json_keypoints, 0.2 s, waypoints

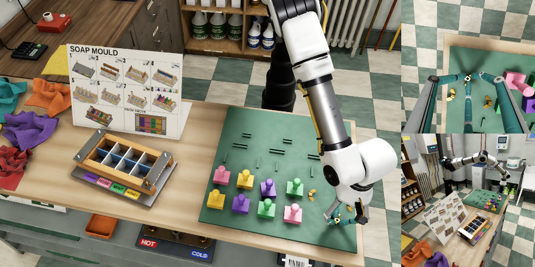R 562 -543 27, 0 0 -100, -99 -14 0, 10, tips 0 -12 200, 9 5 201, -10 7 201. Base. Camera 622 -1063 914, -49 42 -76, 70 71 -6
{"arm": {"points": [562.0, -543.3, 147.1, 577.1, -540.9, 27.2, 547.4, -545.3, 27.1], "thumb": [0.0, -11.9, 200.4], "index": [9.0, 4.9, 200.9], "middle": [-10.2, 6.5, 201.5]}, "base": [0.0, 0.0, 0.000]}

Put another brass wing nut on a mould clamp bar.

{"arm": {"points": [561.7, -542.9, 179.3, 572.0, -541.4, 59.4, 552.2, -544.2, 59.3], "thumb": [0.0, -1.4, 196.9], "index": [-0.8, -2.6, 197.0], "middle": [0.7, -1.4, 197.4]}}
